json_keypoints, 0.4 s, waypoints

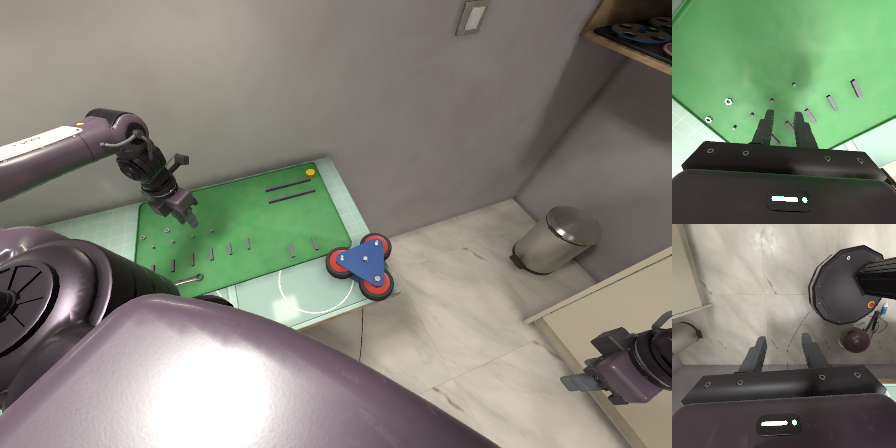R 371 -289 974, 0 1 -100, -82 57 0, 50. L 287 603 894, 0 0 -100, 15 -99 0, 28. Base. Head 30 54. Camera 117 38 1476, 51 29 -81, 50 -87 0
{"right": {"points": [370.8, -289.2, 1094.0, 399.6, -308.6, 973.9, 342.0, -268.4, 974.2]}, "left": {"points": [286.6, 603.3, 1013.9, 290.4, 579.0, 894.0, 283.0, 626.8, 893.8]}, "base": [0.0, 0.0, 0.000], "head": [0.525, 0.943]}

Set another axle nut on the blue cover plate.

{"right": {"points": [370.9, -289.4, 1094.2, 399.6, -308.5, 974.1, 342.1, -268.4, 974.4]}, "left": {"points": [260.8, 709.5, 998.7, 273.9, 689.0, 878.7, 247.4, 729.4, 878.7]}, "base": [0.0, -0.1, 0.000], "head": [0.523, 0.942]}
